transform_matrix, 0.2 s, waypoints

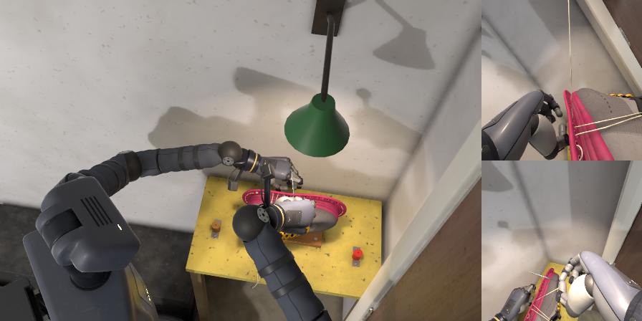R 518 -31 475, 34 58 -74, 81 -59 -8, 0, tips 16 39 106, 19 51 109, 6 43 69, -10 41 61, -21 39 56. L 636 111 209, 39 -39 -83, -65 53 -55, 5, tips 17 -32 106, 18 -62 108, 7 -43 74, -10 -41 66, -22 -39 60. Base. Camera 119 -448 1487, 28 47 -83, 87 -50 1
right matrix: 0.482 0.805 0.345 0.518 0.567 -0.587 0.578 -0.031 0.668 -0.083 -0.740 0.475; gripper: 0.000; thumb: 0.016 0.039 0.106; index: 0.019 0.051 0.109; middle: 0.006 0.043 0.069; ring: -0.010 0.041 0.061; little: -0.021 0.039 0.056
left matrix: -0.659 -0.646 0.386 0.636 -0.751 0.531 -0.393 0.111 0.049 -0.549 -0.835 0.209; gripper: 0.005; thumb: 0.017 -0.032 0.106; index: 0.018 -0.062 0.108; middle: 0.007 -0.043 0.074; ring: -0.010 -0.041 0.066; little: -0.022 -0.039 0.060
base: 0.000 0.000 0.000

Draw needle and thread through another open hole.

right matrix: 0.428 0.811 0.398 0.507 0.504 -0.580 0.640 -0.051 0.750 -0.073 -0.657 0.523; thumb: 0.018 0.044 0.104; index: 0.020 0.046 0.106; middle: 0.006 0.044 0.069
left matrix: -0.659 -0.645 0.386 0.636 -0.751 0.531 -0.393 0.111 0.048 -0.549 -0.835 0.209; gripper: 0.006; middle: 0.007 -0.044 0.074; little: -0.021 -0.039 0.060
